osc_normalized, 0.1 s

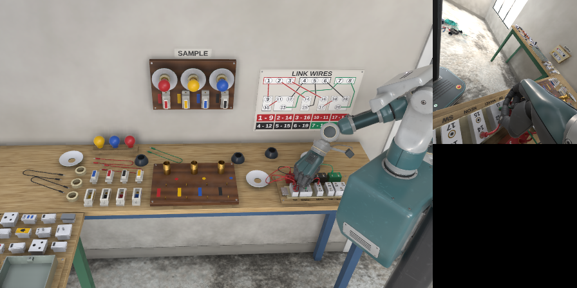R 376 -157 907, 0 5 -100, -9 100 5, 0, tips 18 40 106, 19 52 107, 6 44 72, -10 41 64, -21 39 58. Base. Camera -182 772 1916, 59 -51 -63, -63 -78 3

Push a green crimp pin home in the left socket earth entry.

[-0.004, 0.003, -0.030, 0.000, 0.000, 0.000, 0.99, 0.000, 0.000, 0.000, 0.000, 0.000, 0.000, 0.000, 0.001, -0.009, 0.000, 0.000, -0.008, 0.000, 0.000, 0.000, 0.000, 0.000, 0.000]
